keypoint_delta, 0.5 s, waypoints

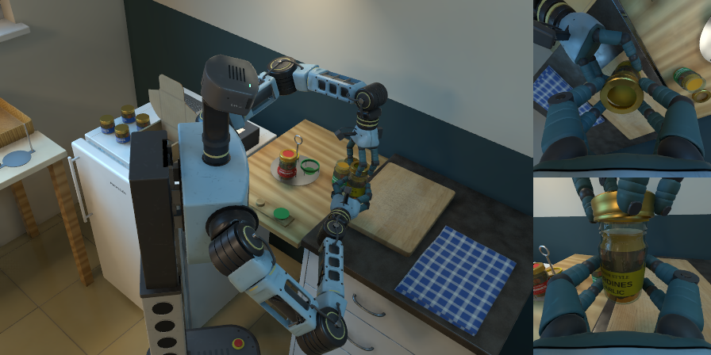R 318 995 1158, 42 0 91, 91 0 -42, 49, tips 19 -31 130, 19 34 131, -19 34 131, -19 -32 131. L 321 915 1161, 2 99 -12, -23 12 97, 42, tips 19 28 130, 19 -30 131, -19 -30 131, -19 29 131. Base. Camera 1158, 3 64 77, 100 -5 0

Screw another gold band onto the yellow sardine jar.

R500499500513501494486500507t500540481i500443464m500443464r500556464 L503506487497495514491510541t500489497i500518495m500519495r500482495 B500500500
